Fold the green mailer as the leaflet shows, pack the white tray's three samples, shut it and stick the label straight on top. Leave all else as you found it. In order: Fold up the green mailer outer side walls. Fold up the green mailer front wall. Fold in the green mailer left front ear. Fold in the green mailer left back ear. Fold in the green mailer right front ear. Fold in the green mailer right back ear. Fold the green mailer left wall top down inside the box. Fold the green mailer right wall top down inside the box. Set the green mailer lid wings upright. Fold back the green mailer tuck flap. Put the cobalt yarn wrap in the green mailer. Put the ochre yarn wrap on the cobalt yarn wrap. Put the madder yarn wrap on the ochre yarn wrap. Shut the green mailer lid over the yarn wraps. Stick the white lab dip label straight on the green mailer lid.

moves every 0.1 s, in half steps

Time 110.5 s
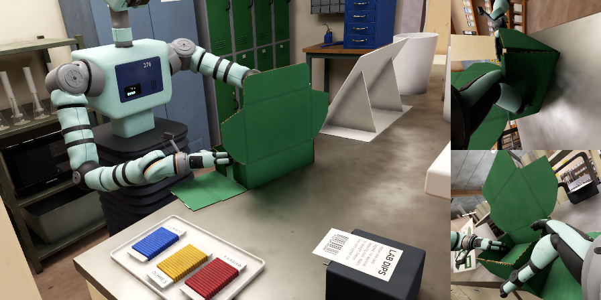C523 R493595476575513564566485426080t513474594i518605594m507606595e383614497 L546602494535576445583503556003t509466602i518452604m503450603e523574594

Rm494500500
hold
Rm493499500
hold
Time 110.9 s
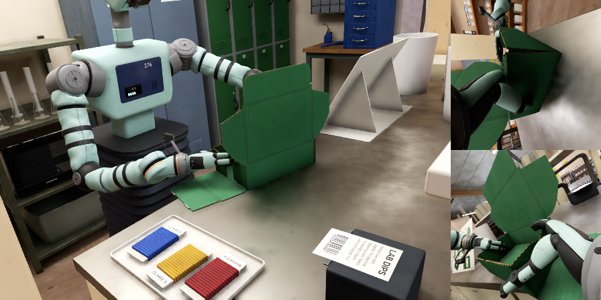C523 R494595475576513564566484426080t513474593i518605594m507606594e383614497 L546602493535576445583503556003t510466602i518452604m503450603e523574594

R500502498m492499500 L500508498
Rm492499501 L501522496
R500504498m491499501 L503538495
L503542495504502499500
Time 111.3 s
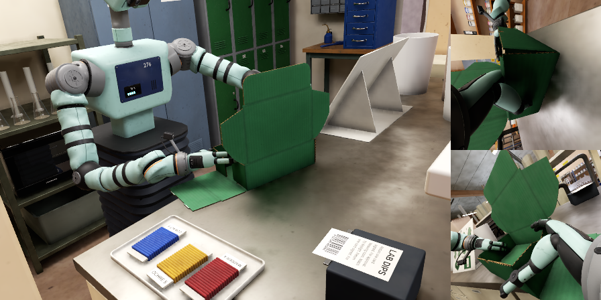C523 R493595476576513564566484426080t513474593i518605594m503607594e384614497 L546603493535575444583504556003t507466602i518452604m503450603e522574594

Rm492497501
R505508495503500503500
Rm494496501
Rm494496501
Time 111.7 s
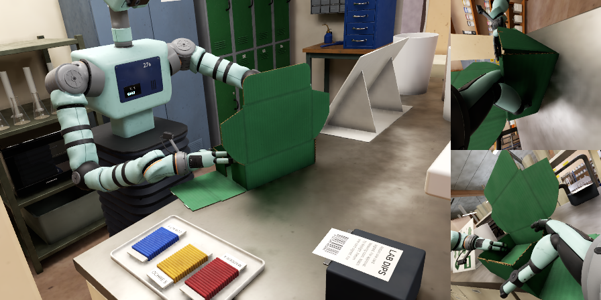C523 R493595476576513564566483426080t513474593i518605594m503607594e383614497 L546603493535576445583503556003t507466602i518452604m503450603e522574593

Lt509476488i499516493m501505498
Rm495496502 Lt508482492i499512495m501503499
Lt508486495i499509497m501501500
Rm495496502 L506536493t507488496i498507497
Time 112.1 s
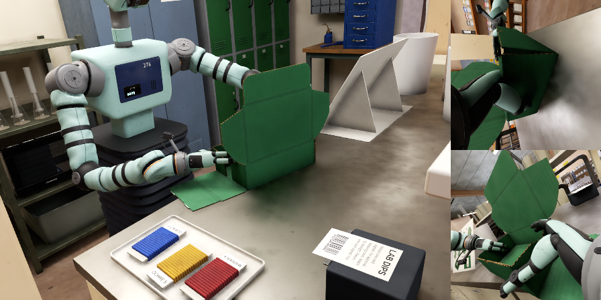C523 R493595476576513564566483426080t513474593i518605594m503606594e383614497 L546604493535577446583503556004t507468602i518452604m504450603e522574593

Lt507490497i499506498m499500500
R507508495m495496502 Lt507490497i499505498
Lt507491498i499504499m500499500
Rm495496502 Lt507492498
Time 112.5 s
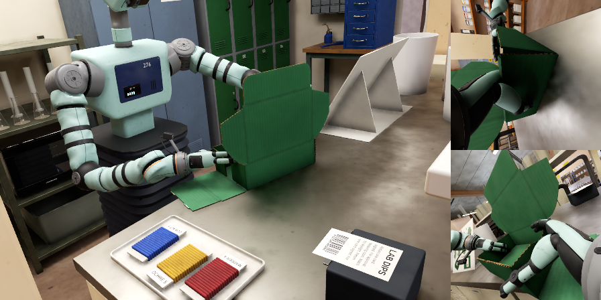C523 R493595476576513564566483426080t513474593i518605594m503605595e384614497 L546604493534577447583502556006t508469603i517452604m503449603e522574592

R505508497 Lt506492498i500503499
L507530495
Lt505490497i500504499
L505522497t507479491i500511496m500504499
L504514499t509467481i499519490m500509496
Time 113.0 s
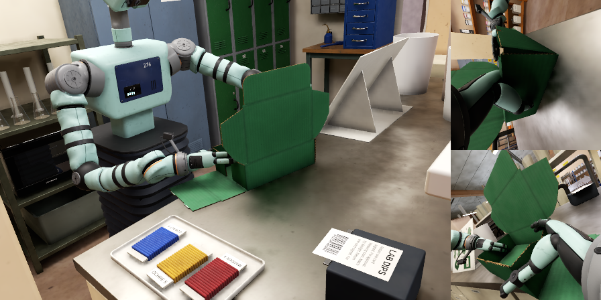C523 R494595475576513564566483426080t513474593i518605594m504605595e384614497 L546604493534578447583502556005t509468603i518452604m504450603e522573592

L504512499t509466479i499521489
L502512498t509466479i498522488m500509496
Lt509466479
Rm493498501
L502516498
Rm493499501 L503518497
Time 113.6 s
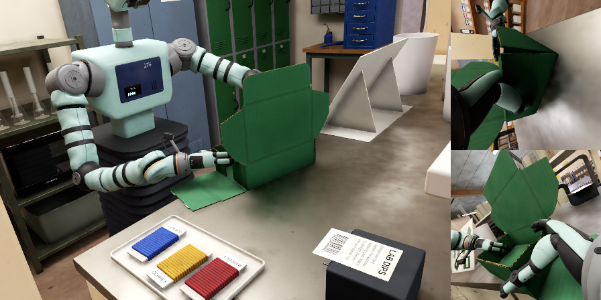C523 R494595475576513564566483426080t513474593i518605594m504605596e384614497 L546604493535577447583502556003t509468603i518453604m503451603e522574593

Rm493499500 L503522497
L505526497
L505528495
L505532495
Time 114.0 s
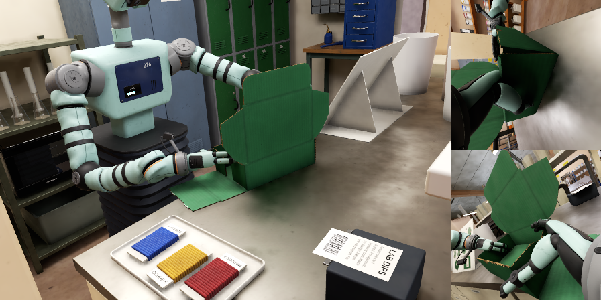C523 R493595476576513564566483426080t513474593i518605594m503606595e384614497 L546604493534578447582502557003t509468603i518453604m503452603e522574592

hold
hold
Rm494497501 L505522497t509467481i498520490m501507497
L502514498t508473487i499515493m501505498
